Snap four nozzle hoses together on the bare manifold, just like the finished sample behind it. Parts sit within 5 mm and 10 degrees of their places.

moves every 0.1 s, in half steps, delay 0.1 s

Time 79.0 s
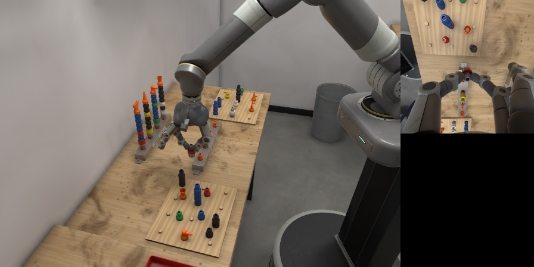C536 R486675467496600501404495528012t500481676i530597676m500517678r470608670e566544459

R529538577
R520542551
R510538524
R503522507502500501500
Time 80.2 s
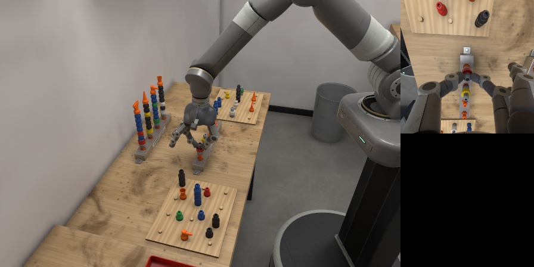C536 R493687484496600500404496528012t500481676i530597676m500517678r470608670e563547468

R500520500
R500518500
R502516501
R502522501
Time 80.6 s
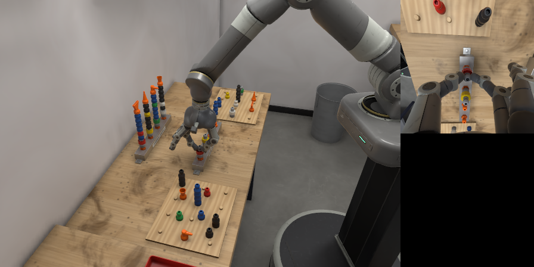C536 R493690484496600500404496528012t500481675i530597676m500517677r470608670e561549469

R502524501
R503524500
hold
hold
R501514498
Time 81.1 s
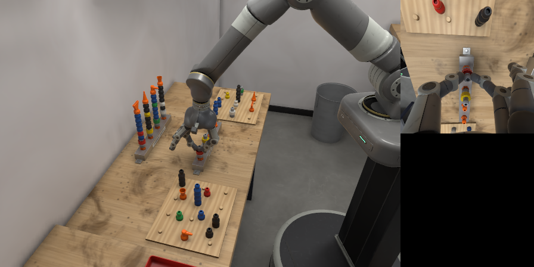C536 R493691484495600500404495529012t500482675i530597676m500517677r470608670e561549469

R501504498
R500498500
R500494500
R500494500
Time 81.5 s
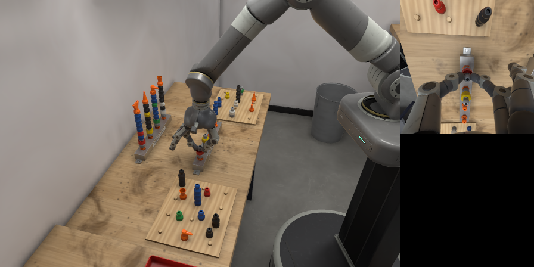C536 R493690484496600500404496529012t500481675i530597676m500517677r470608670e561549469

R500494500
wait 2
R500498500t500504499m500494498
R500500500t500500499m500500499
Rt500498500m500502500
Rt500497500m500503500
Rt500496500m500504500
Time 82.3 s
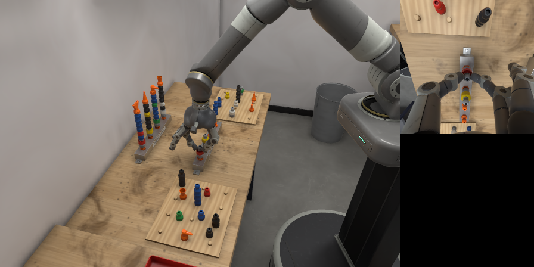C536 R493690484496600500404496528015t500480676i530597676m500518678r470608670e561549469

Rt500493500i500508496m500506500r500505497
Ri500516491m500506500r500509494
Ri500516490r500512491
R504492505t500498500i500512491
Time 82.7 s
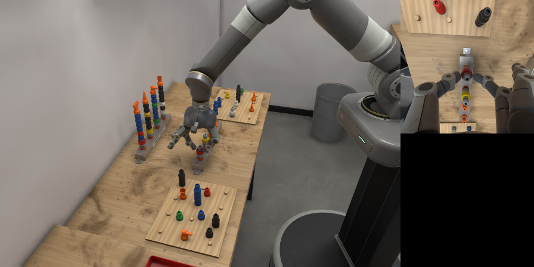C536 R493690484496600500404496528026t500474676i530604672m500523678r470612668e561549469

R507474515i500506495r500508493
R515464538i500507494r500506495
R526466567
R533474589
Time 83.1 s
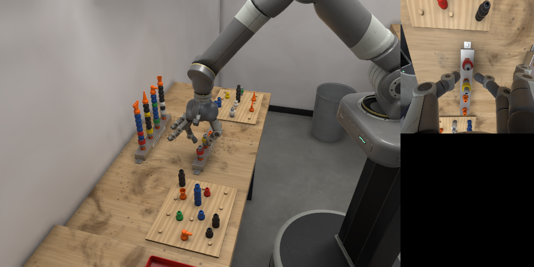C536 R495684490496600500404496528030t500472676i530612668m500526678r470623659e564546471

R535478596r500501499
R539482598i500507494
R539482598
R537486600i500514488
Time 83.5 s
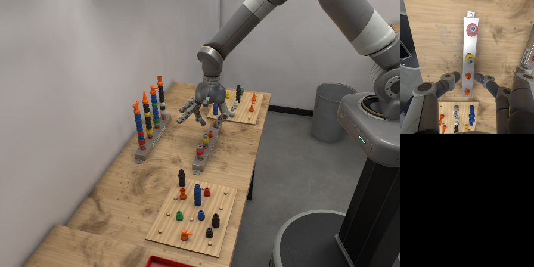C536 R503680511496600500404496528030t500472676i530613667m500526678r470624657e570542481

R537488600i500514488
R537490600
R537492597i500505496
R539494598i500504496
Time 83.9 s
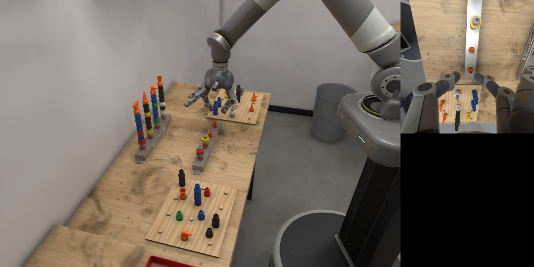C536 R512677533496600500404496528030t500472676i530623659m500526678r470624657e575541491

R537494600503500500500i500502498
R537496600i500501499
R537498600
R537500600
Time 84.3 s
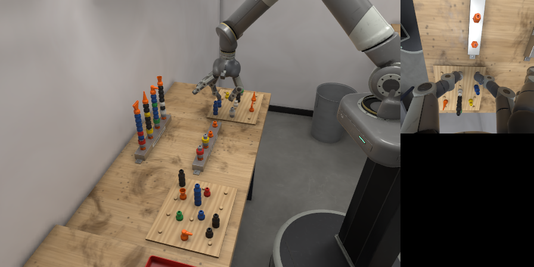C536 R519676552496600500404496528030t500472676i530625657m500526678r470624657e578543502

R539502598
R539502598
R537506600
R537508600
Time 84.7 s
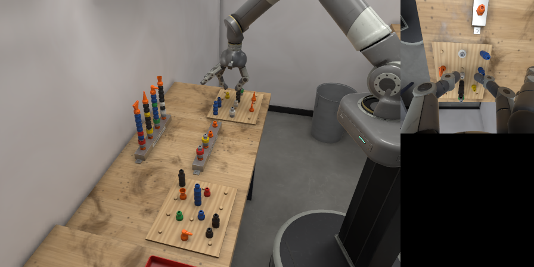C536 R529676577496600500404496528030t500472676i530625657m500526678r470624657e582548513

R539512598
R539516598
R537522597
R533532592
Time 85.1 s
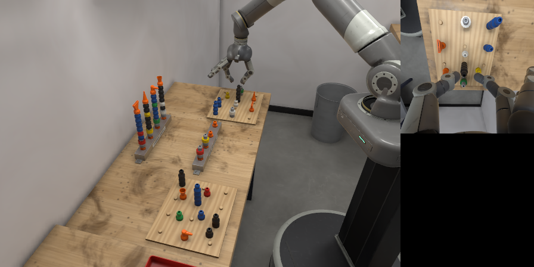C536 R536679596497600500404497528030t500472676i530625657m500526678r470624657e585558525

R530544582
R525550562
R515546535
R505532513
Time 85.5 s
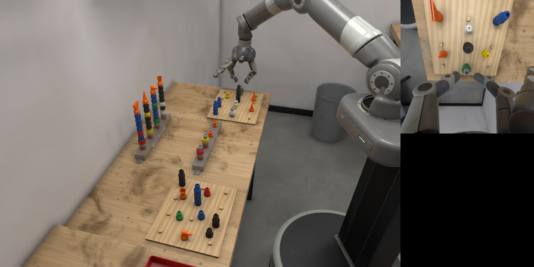C536 R544689615497600500404497528030t500472676i530625657m500526678r470624657e587572537

R500514503
hold
hold
hold
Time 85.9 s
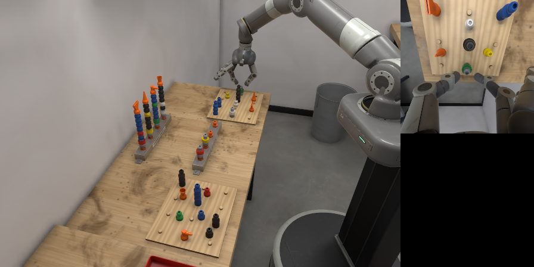C536 R544692616496600501404496528030t500472676i530625657m500526678r470624657e587576539

hold
R498516499
R497532500
R497536500
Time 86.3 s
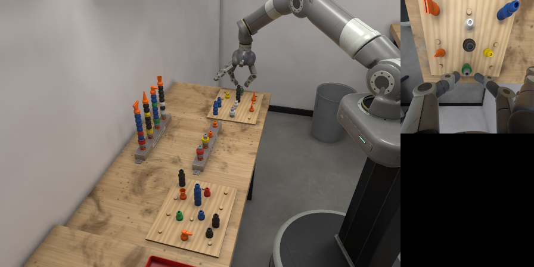C536 R544694616496600501404496528030t500472676i530625657m500526678r470624657e587576539

R500528500
R501514498
hold
hold
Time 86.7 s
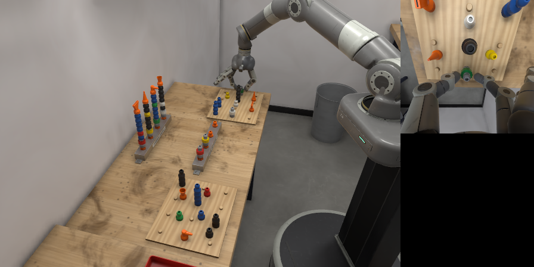C536 R544700616496600501404496528030t500472676i530625657m500526678r470624657e586580540

Rt500504500m500496500
Rt500505500
Rt500505500m500496500
Rt500505500m500495500
Rt500505500
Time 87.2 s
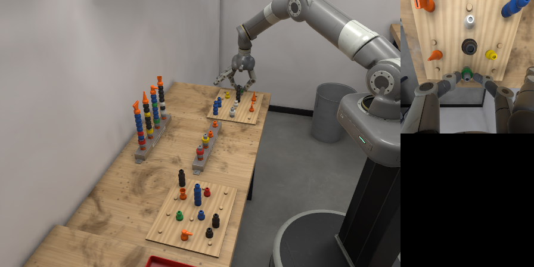C536 R544700616496600501404496528023t500476676i530625657m500522678r470624657e586580540

Rt500505500m500495500
Rt500502499i500499501m500497499
Rt500504498i500496503m500493497r500496503
R500498500i500494505m500493497r500493506
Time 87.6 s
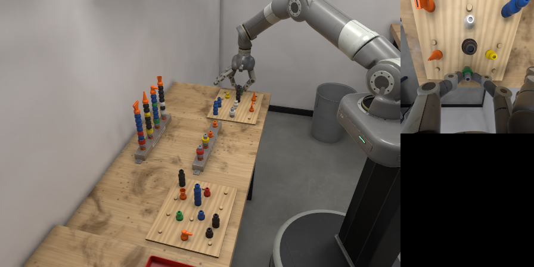C536 R544700616496600501404496528018t500479676i530625657m500520679r470624657e586580540

R500480500t500506498i500493506m500492497r500493506
R500456497i500492506m500493498r500492506
R497428490t500506498i500492506m500493498r500492506
R494410481t500506498i500492506m500491497r500492506
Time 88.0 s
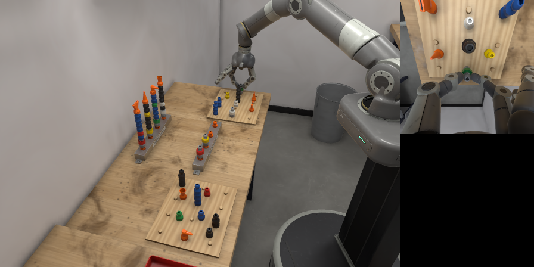C536 R544695616496600501404496528014t500480675i530618663m500518677r470617663e587577539

R484404464t500507498i500492505m500490497r500492505
R476412447i500492505r500492505
R470426428i500492505r500493504
R465442414i500492505r500492504
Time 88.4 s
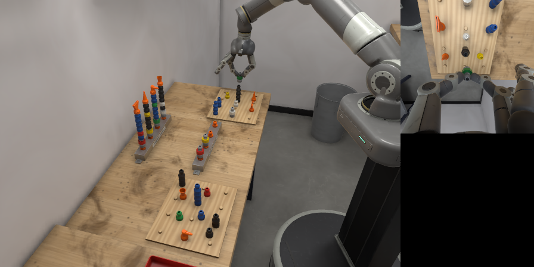C536 R541675608496600501404496528013t500481675i530607670m500517677r470607670e587562530

R461460406
R457474401m500489496r500494503
R457486398t500506498i500498501m500491497r500494503
R458494397t500505498m500492497
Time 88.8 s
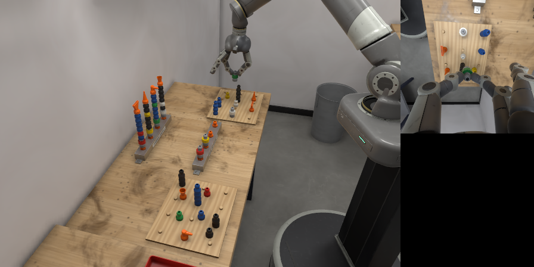C536 R532666588496600502404496528013t500481675i530600674m500517677r470600674e586549517

R459502398t500503499i500501499m500496499r500499500
R458510400i500503498r500505497
R458516400i500504497m500495499r500508496
R458518400t500504499m500494498
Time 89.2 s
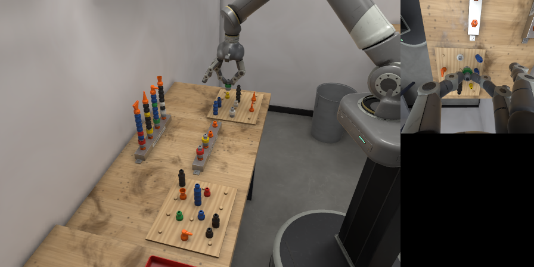C536 R523666566496600501404496528013t500481676i530600674m500518678r470597675e582542506

R460524401t500505498i500499500m500492497r500501500
R459528402i500496502m500491497r500496502
R459532405t500506498i500495503m500490497r500494503
R461536406t500507498i500495503m500489496r500495502
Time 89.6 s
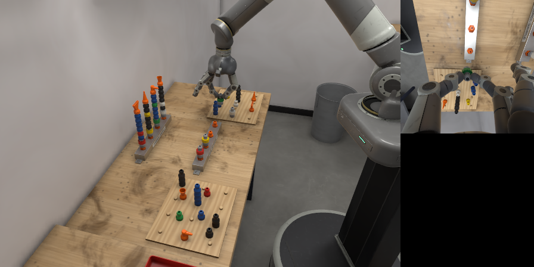C536 R513671544496600501404496528013t500481676i530601673m500517678r470601673e578541496

R463540410i500496502r500496502
R467544418
R477542442i500498501m500491497r500498501
R486536468m500490496
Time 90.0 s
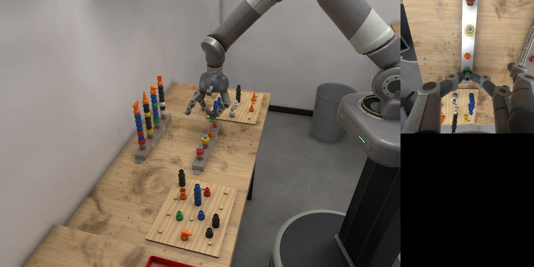C536 R505680524497600501404497528012t500481676i530596676m500517678r470596676e571544488

R496522488t500506498m500491497
Rt500504499i500501499m500494498r500501500
Rt500503499i500505497m500496499r500505497
Ri500508496r500508496
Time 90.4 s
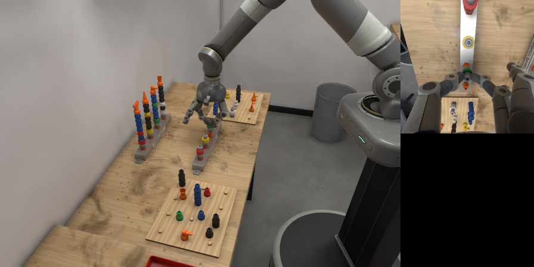C536 R503685520497600501404496528012t500481676i530595676m500517678r470595676e568546487

R500502500i500509496r500509495
R500506500i500507497m500495498
R500510500
R500516500i500502498r500503498
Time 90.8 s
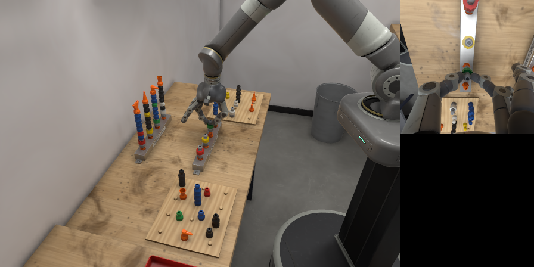C536 R503686520496600501404496528013t500481676i530605672m500518678r470604672e568546488

R500522500
R498522499
R498518499499500502500
R501516498
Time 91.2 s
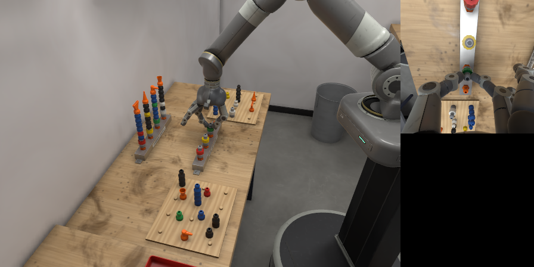C536 R503690520496600501404496528013t500481676i530606670m500518678r470606670e566549488

R501520498t500504499i500500501m500494499r500500501
R501522498t500505498i500497502m500493498r500497502
R501524498i500494504m500492498r500494504
Rt500506498i500493504m500491498r500493504
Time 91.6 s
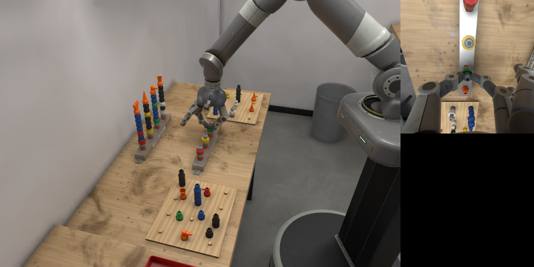C536 R503691520495600501404495528013t500481675i530607670m500517677r470607670e566549489

Rt500507498i500493503m500490497r500493504
Rt500508498i500495502m500489497
Ri500495502r500496502
R501520498
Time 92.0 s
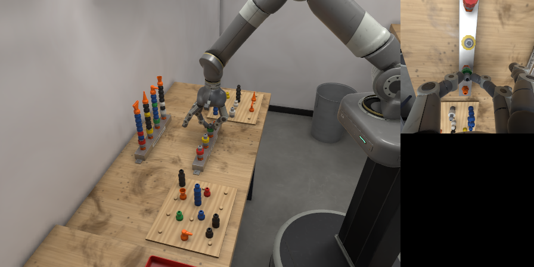C536 R503691520495600501404495528013t500481675i530599674m500517676r470600674e566549489

R501512498
R501504498i500498501r500498501
R500498500
R500494500
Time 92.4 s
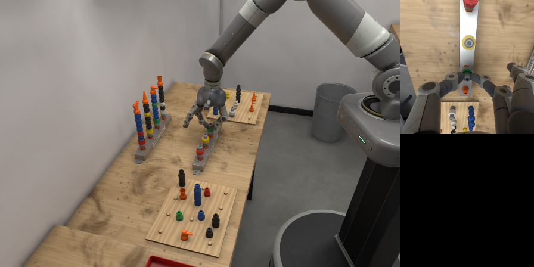C536 R503690520496600500404496528013t500481675i530595676m500517677r470597676e566549489

R500494500t500507498m500491497
Rt500506498m500492497
Rm500491497
Rt500507497m500489496
Rt500506498m500492497
R500498500t500502499m500497499
R500500500t500499500m500501500
Rt500498500m500503500
Rt500497500m500504500
Rt500496500m500504500
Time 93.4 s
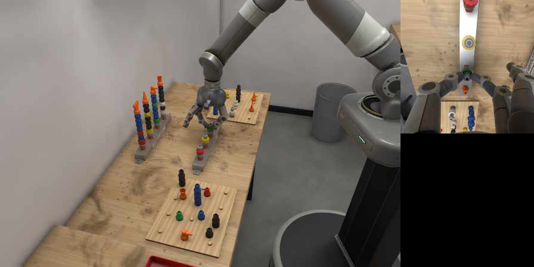C536 R503690520496600500404496528016t500479676i530595676m500518678r470596676e566549489

Rt500493500i500514493m500506500r500514492
Ri500520489r500517490
Rt500496500i500523486r500517490
R502490504i500516489r500516489
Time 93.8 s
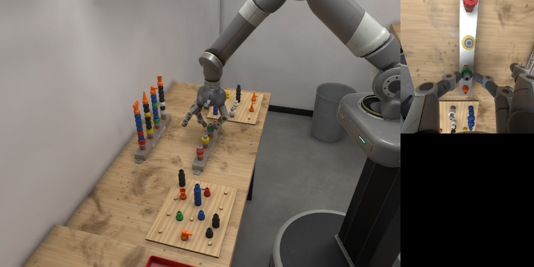C536 R503690520496600500404496528027t500474676i530605671m500524678r470605671e566549489

R502470511i500511491r500513490
R506460536i500507494r500510492
R509462570
R512474594
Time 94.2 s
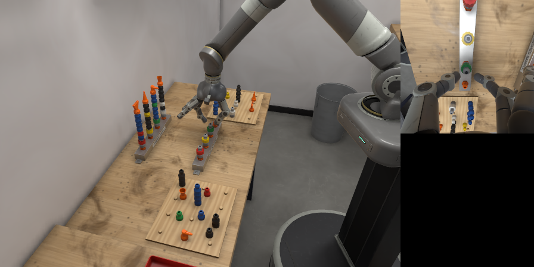C536 R504685524496600501404496528029t500472676i530622659m500525678r470622659e569546490

R514484605
R514494605500500500500i500501499
R514500608502500501500
R514506605
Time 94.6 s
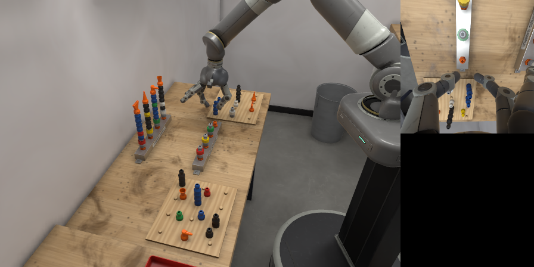C536 R507681546496600500404496528029t500472676i530624657m500525678r470624657e571549500

R513514600
R511522581
R508528555502500501500
R502524528
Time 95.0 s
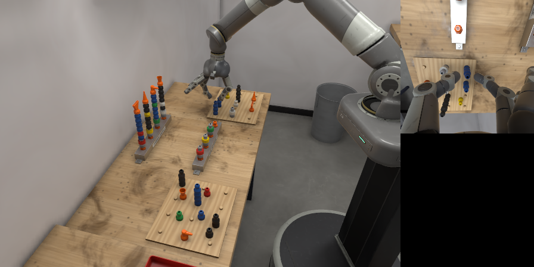C536 R510684567496600500404496528030t500472676i530625657m500525678r470624657e572557512

R500512510
hold
hold
hold
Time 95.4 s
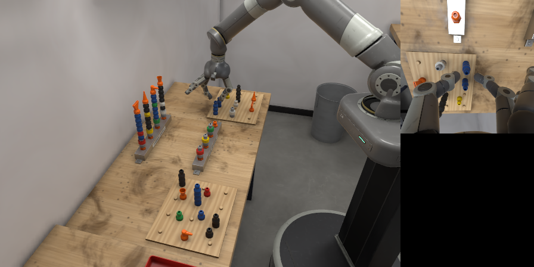C536 R510687571495600501404495528030t500472676i530625657m500525678r470624657e571560514

R498510499
R500522500
R500530500
R500530500
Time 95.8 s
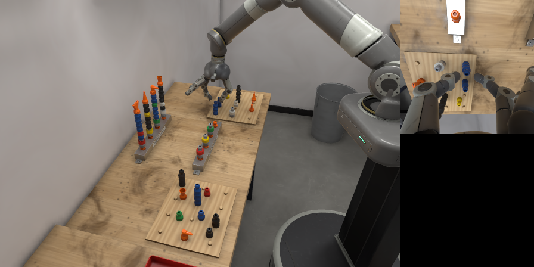C536 R510688571495600501404495528030t500472676i530625657m500525678r470624657e571561515

R500522500
R500516500
hold
R500502500
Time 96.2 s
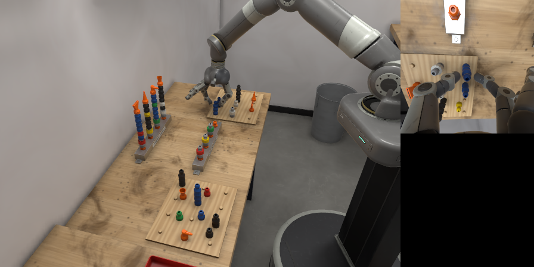C536 R510694571495600501404495528030t500472676i530625657m500525678r470624657e569565516

hold
hold
Rt500506500m500496500
hold
Rm500496500
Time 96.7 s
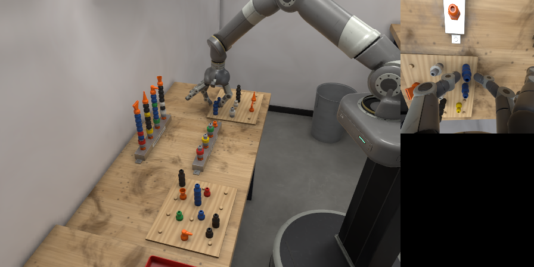C536 R510695571495600501404495528029t500473676i530625657m500525678r470624657e569565516

Rt500506500m500496500
Rt500506500m500496500
Rm500496500
Rt500506500m500496500
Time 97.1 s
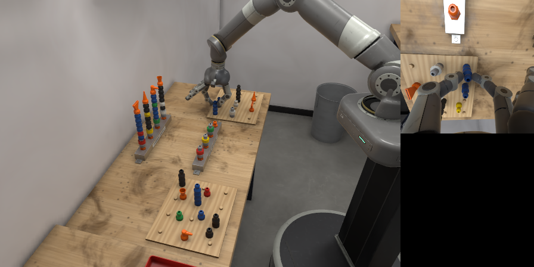C536 R510695571495600501404495528015t500481676i530625657m500519678r470624657e569565516

Rt500502499m500498499
Rt500504498i500497503m500494498r500498501
Rt500506497i500493506m500489496r500494505
R501492498t500507497m500488496r500492507
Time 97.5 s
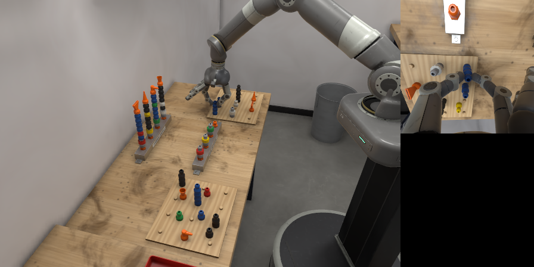C536 R510695571495600501404495528013t500482676i530624658m500519678r470623659e569565516

R500472497t500508497i500493506m500488496r500492506
R498454482i500492506r500492506
R495444455i500492506r500492506
R491442433i500492506r500492505
